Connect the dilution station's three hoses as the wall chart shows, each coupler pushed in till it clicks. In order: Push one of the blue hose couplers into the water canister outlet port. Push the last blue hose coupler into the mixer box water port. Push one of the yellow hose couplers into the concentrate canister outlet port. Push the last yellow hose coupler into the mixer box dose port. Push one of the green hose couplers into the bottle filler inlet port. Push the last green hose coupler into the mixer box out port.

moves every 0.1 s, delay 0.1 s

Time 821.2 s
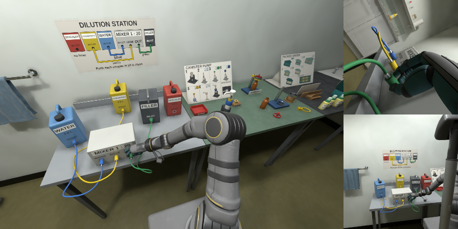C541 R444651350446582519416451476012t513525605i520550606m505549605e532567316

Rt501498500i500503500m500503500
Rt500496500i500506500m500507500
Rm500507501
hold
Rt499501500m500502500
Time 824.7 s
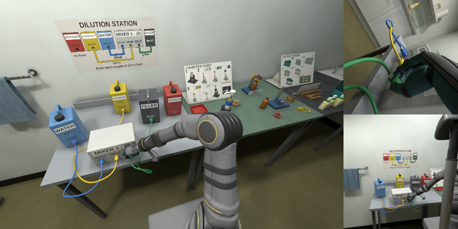C541 R448654345471591528407478472012t513526604i521550605m505550605e529563306

R496500502508501475500
R496500502508501475500
R496500503508501475500
R496501503508500476500
R496501503508500477500
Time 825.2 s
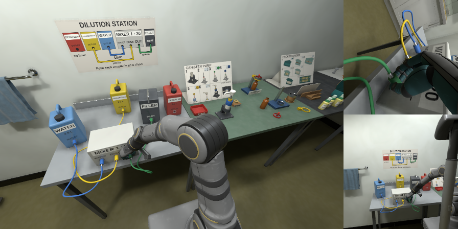C541 R447654345502593537405513471012t514526604i521550605m505550604e517559297

R498501504506501483500
R499500504504501489500t500527489m499490496
hold
hold
hold
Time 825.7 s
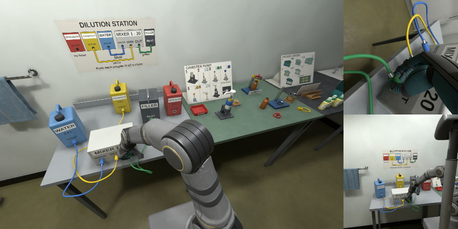C541 R447654346519589542409532473012t514526604i521550605m505550605e508559292

hold
R502501503497500507500
R503501504494499515500
R504500505492499521500
R504500505491499523500
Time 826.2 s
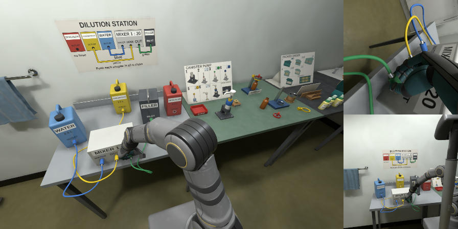C541 R447654346511591539407524472012t514526605i521550605m505550605e510559293

R504500505491499524500
R504500505491500525500
R504500505492500525500e532511526
R503500505492501525500t500527488
R503501505492501525500
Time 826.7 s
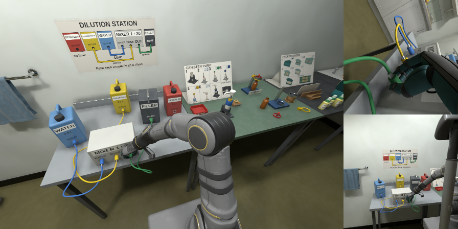C541 R447654346482594528405490470012t513526604i521550605m505550605e523561302

R503501505491501526500
R503501505491501526500
R503501506492501525500
R502501505494501518500
hold
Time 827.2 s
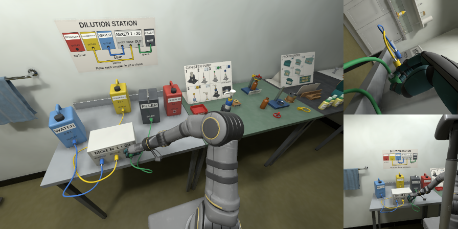C541 R448654346452586518414457474012t513526604i521550605m505551605e534567312

R500500504499500505500
hold
Rt500526489i497486494
hold
R499501503500500499500
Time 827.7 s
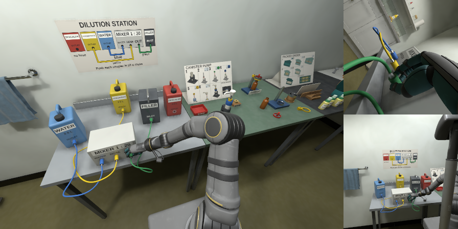C541 R448654346447583517416451475012t513526604i521550605m505551605e536570314

R498501503502500493500
R497501502504500486500
R496501502506500480500
R495501502508500477500
R495501502508500476500
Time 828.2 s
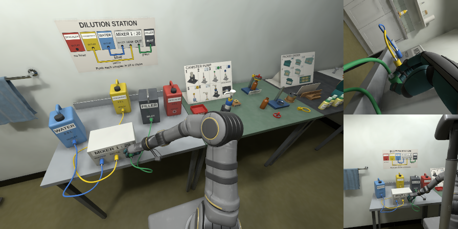C541 R447654346459589520410465472012t512526604i521550605m505551605e533567311

R495501502508501475500
R495501503508501475500
R495501503509501475500
R495502503509500476500
R496502503509500476500
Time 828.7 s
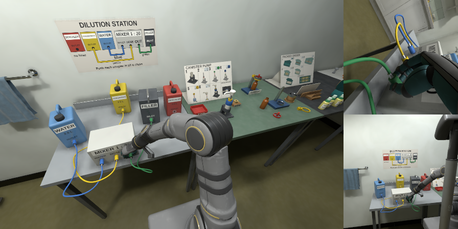C541 R447654346490595530404500471012t513526604i521550605m505550604e521561302

R496502503508500475500
R496502504508501476500
R497502504506501482500m500491497
hold
hold
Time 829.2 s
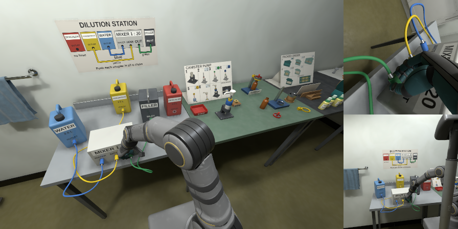C541 R446654346517590539409530472012t513525605i521550605m505549604e509560294

R500502504501500498500
hold
hold
R501502504497499507500
R502501504494499514500
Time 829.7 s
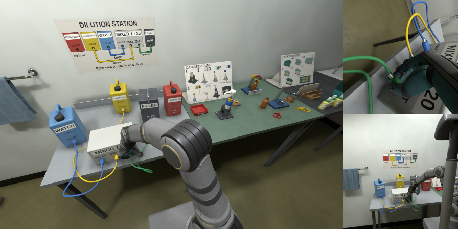C541 R446654346520589540409532473012t513525605i521549605m505550605e508560293

R503501505491499520500
R503501505490499523500
R503501506490500524500
R503501506491500525500
R503501506491500525500e530511526
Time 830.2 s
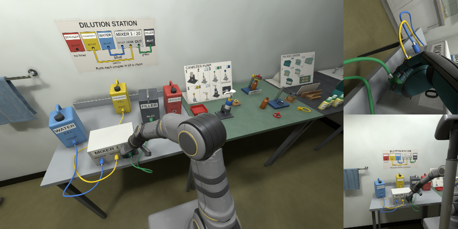C541 R447654347495595530405504470012t513526605i521549605m505550605e517560299

R503502506491500525500
R503502506491501525500
R503502506491501525500
R502502506491501525500
R502502506491501524500
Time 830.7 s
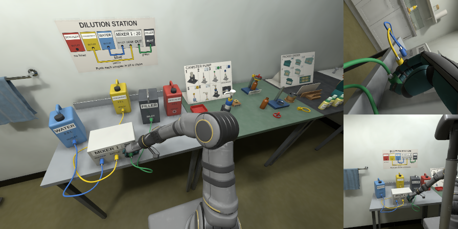C541 R447654347464591519409470471012t512526604i521550605m505550605e528564308

R501502506494501518500
hold
hold
R499501503499500503500
hold
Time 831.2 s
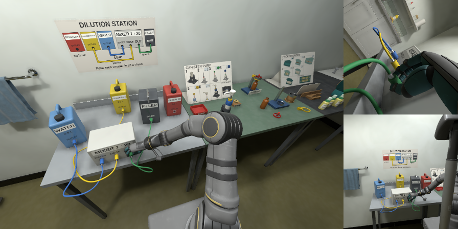C541 R447654347448584514416452475012t512526604i521549605m505551605e535571315

hold
hold
R497501502502500493500t501529487i496486494m499489495
R496501502504500485500t502531485i496485493m499488494
R495501502506501479500i497484493
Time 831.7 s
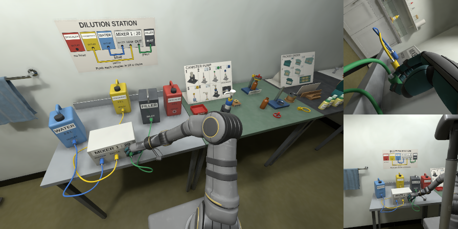C541 R447654347450585514415454474012t512526604i519550605m505550605e535571315

R495502503507501476500
R495502503508501475500
R495502503508500475500
R495502503509500476500
R495502503509500476500
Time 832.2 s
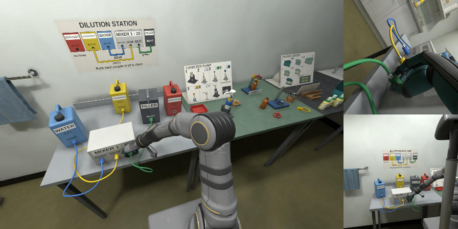C541 R447654347479595523405486471011t512526604i521549605m504550604e525563306

R495502503509500476500
R495503503509500475500
R495503503509500475500
R496503504508501476500t501532485m500490497
R497503504507501483500
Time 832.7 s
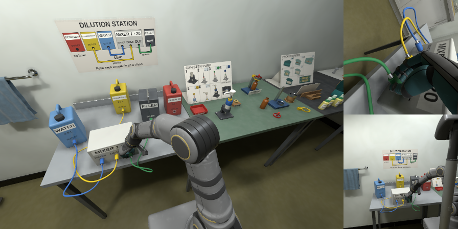C541 R446654347510594534406520471011t513525604i521549605m504549604e513560298

hold
R499503505502500495500
hold
hold
hold
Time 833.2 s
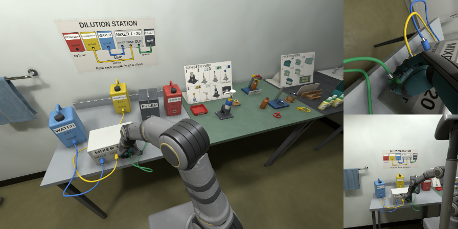C541 R446654348521590538409532473011t513525604i521549605m505549604e507561295

R501502504496500507500
R502502504493499514500
R503502505490499520500
R503502506490499522500
R503502506490500524500
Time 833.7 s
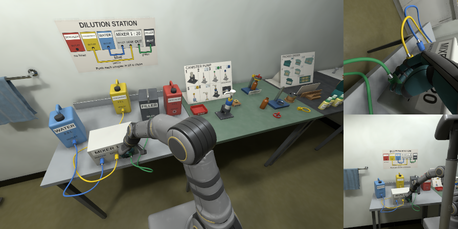C541 R446654348508594532406518471011t513525604i521549605m505549605e511561297

R503502506490500524500
R503502506490501525500
R502503506490501525500e529514527
R502503506490501525500
R501503506491501523500
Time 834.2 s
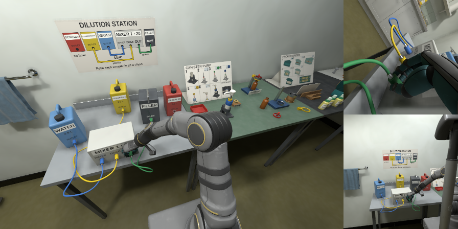C541 R447654348477595519406484471011t512525604i521549605m505550605e523563306

R500502506496500511500
R497503505501500496500
R496503503506499485500
R495503502508500479500
R495503502509500477500
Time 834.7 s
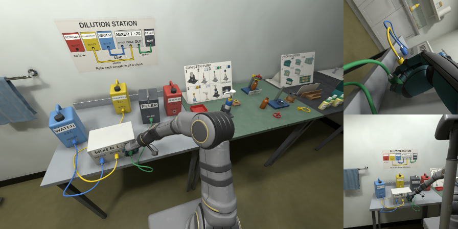C541 R446654348474595518407480471011t512526604i521549605m505550605e526565309

R495503503509500476500
R495503503509500476500
R495503503509499476500
R495503503510499476500
R496503504509500477500
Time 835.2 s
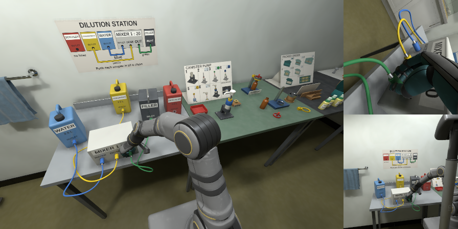C541 R446654349504596529406513470012t513525604i521549605m505550605e514562301

R497502504507500483500
hold
R499502504502500495500
hold
hold
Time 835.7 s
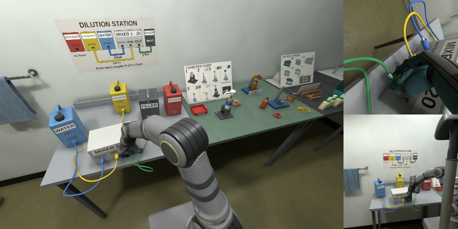C541 R446654349521591536410532471012t513525604i521549605m505550605e507562296

hold
R500501502t500525490i496488495m500492497
R501500500t500509498i499496499m500497499
Rt500499500i501500500m500501500
R501500500t500499500i501501500m500501500
R502499500500499504500t500499500i500502500m500502500
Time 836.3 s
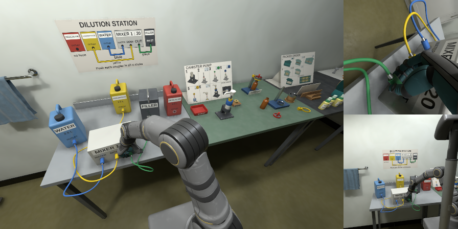C541 R442652352521591536410532472015t513523605i521550605m505551605e503559299

R503499500501498508500t500499500i500503500m500502500
R504498500501497512500t500497499i500506500m500505500
R504499500501496513500m500505500
R504499499500496514500t500499500i499504500
R504499499500496514500t500501500
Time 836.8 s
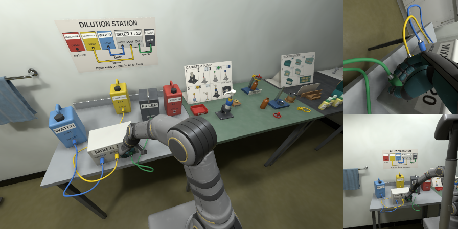C541 R443652352509592538408522469024t513520604i521556605m505556605e507558300

R504498499500497514500
R504498500501497513500
hold
R502499501500499506500
R501500500500499503500
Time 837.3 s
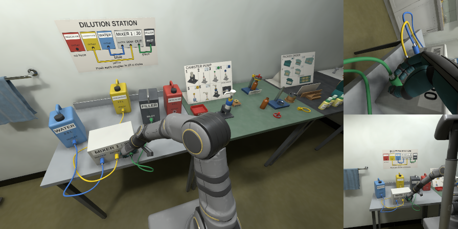C541 R443651351492592539407507465024t513521604i520557605m505557605e515558303

hold
hold
hold
Rt500503500i500498500m500497500
Rt500505500i500495500m500495500
hold
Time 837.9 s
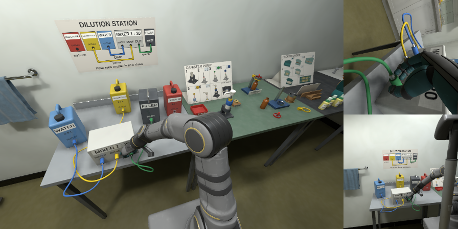C541 R443652351490592538407505464021t513522604i520556605m505556605e517558303

Rt499502500i500495500m500495500
Rt499499500i500495500m500495500
Ri499495500m501500500
Rt501508498i499498499m500497498
Rt502522493i498493497m500492496
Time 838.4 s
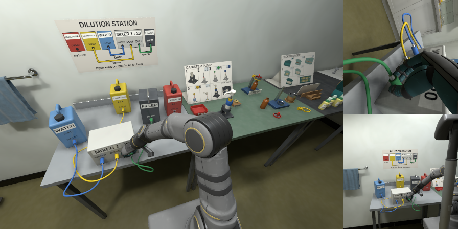C541 R443651351490592538407505464016t513522605i520550606m505551606e517558303

Rt504533486i497487494m499486493
Rt504533484i497485493m499485492
Rt504532484i497483493m499484492
hold
hold
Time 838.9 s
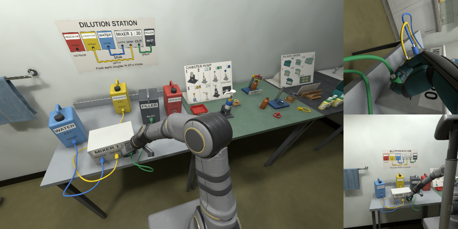C541 R443651351490592538407505464011t513527604i518551605m508551605e517558303

Rm496484492
hold
hold
hold
R501501502497500507500
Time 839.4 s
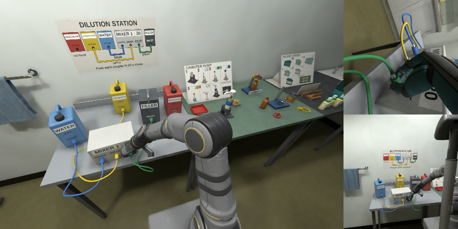C541 R443652351490592538407505464011t513527604i518551605m506551605e517558303

R501502503494500514500
R501503505492500520500e527515527
R501503506491500523500
R501503506491500524500
R501502506491501525500
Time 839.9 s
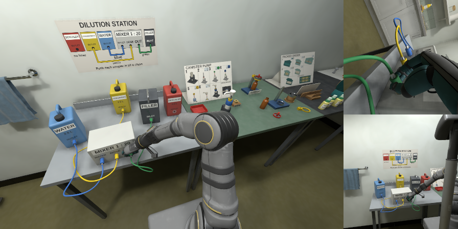C541 R447654348472591530408484464011t513527604i518551605m506550605e527563307

R501502506491501525500
R501502506491501525500
R501502505491500525500
R501503505491500525500
R501503505490501525500t503531484i499483492
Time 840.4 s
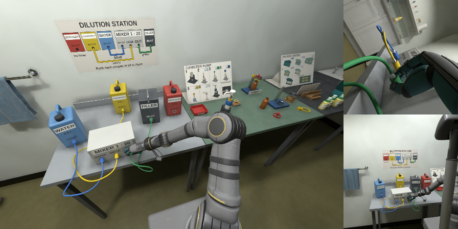C541 R447654348444580520419451468011t513527604i518551605m506551605e540574317

R501503505491501523500
R501503504493501517500e517533515
Re510522509
Rt502531485i498484493
hold
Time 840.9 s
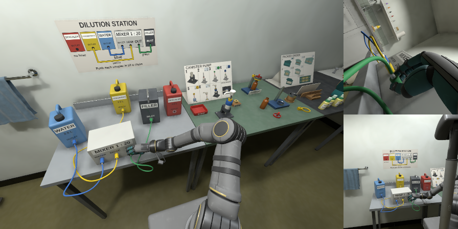C541 R447654349426566514433430475011t513527604i520550605m506551605e548587324

hold
Ri496486494
hold
R498500502501499496500
R497499503503499492500
R497499503505499488500t503531485i497484494
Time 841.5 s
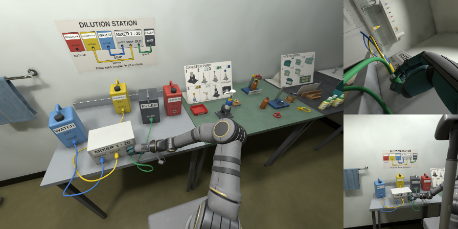C541 R447654349426566514433431474011t513527604i520550605m506551605e548587324

R497498503505499487500
R497498502505499486500
R497499502505500486500
R496499502506500486500
R496499502506500486500
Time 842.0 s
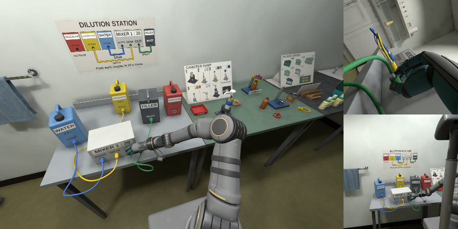C541 R447654349439577518422445469011t514527604i520550606m506551605e544579320

R496499503506500486500
R496500502505500486500
R497500502505500486500
R497500502505500486500
R497500502506500486500
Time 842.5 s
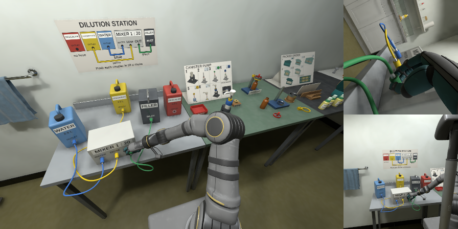C541 R446654350454586523414463466011t514527604i520550606m506550605e538572315

R497500503506500487500
R497500503504500490500
hold
hold
hold
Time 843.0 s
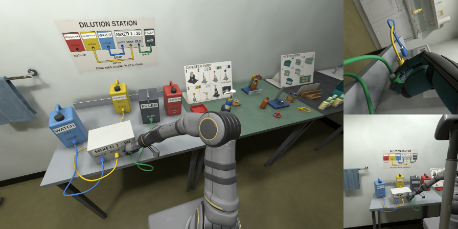C541 R446654350466590528410477464011t514527604i520550606m506550605e531567311

hold
R499501502
hold
R500501500
R501500499t501531485i497484493
R502500498
R502499497
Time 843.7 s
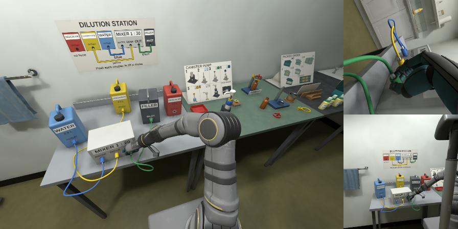C541 R443652353466590528409477464011t513527604i520550606m506550605e527564314

R502499497
hold
hold
hold
Rt502524490i499487495m499488495
Rt500509498i500496499m500496499
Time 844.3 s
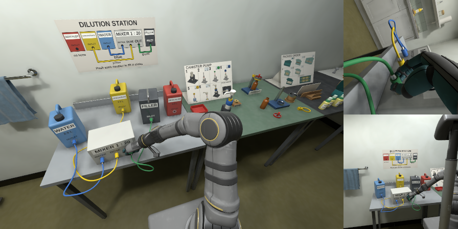C541 R443651352467590529409478464011t512527604i518550605m505551605e528564313

Rt500499500i500501500m500501500
Rt500499500i499502500
Rt501499500i499502500m500502500
Rt501499500i500503500m500502500
Rt501496500i500506500m500505500
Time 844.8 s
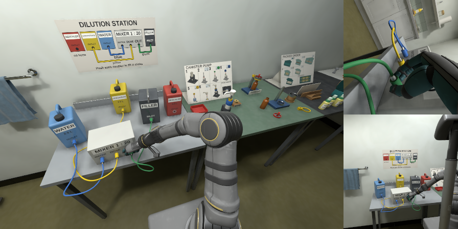C541 R443651352466590528409477464017t511523605i518552606m505552605e528563313

Rt501493500i501508500m500508500
Rt502493500
Rt501497500i501504500
Ri501502500
Rt500501500
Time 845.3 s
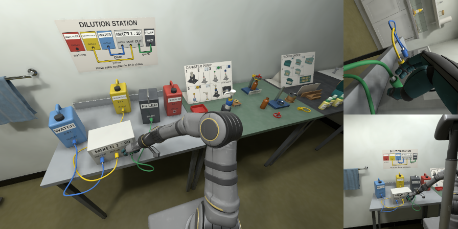C541 R443651352466590528409477464032t513516605i519561606m505561606e528563313

R502498500
R506489496
R510476491
R510461490
R507449492
R504442495
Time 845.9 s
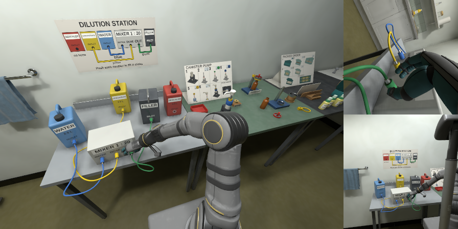C541 R445645350466590529409477464032t513517605i520561606m505561606e528559307

R502439498
R501441499
R501446500
R501454500
R501463500
